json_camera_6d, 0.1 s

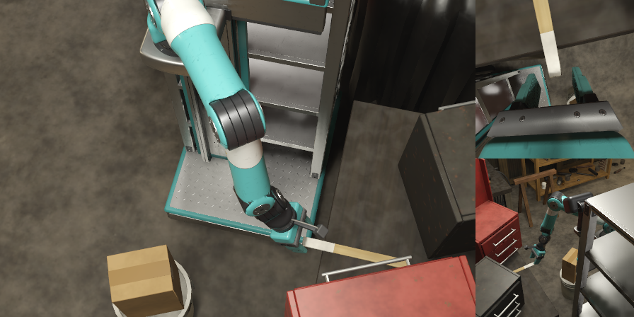R 157 191 1610, 48 47 74, -28 88 -38, 56. Camera 1590, -5 -41 -91
{"arm": {"position": [0.157, 0.191, 1.610], "rotation": [0.832, 0.020, -0.555, -0.278, 0.880, -0.385], "gripper": 0.056}}

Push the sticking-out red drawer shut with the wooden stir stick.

{"arm": {"position": [0.127, 0.166, 1.570], "rotation": [0.817, 0.113, -0.566, -0.369, 0.857, -0.361], "gripper": 0.056}}
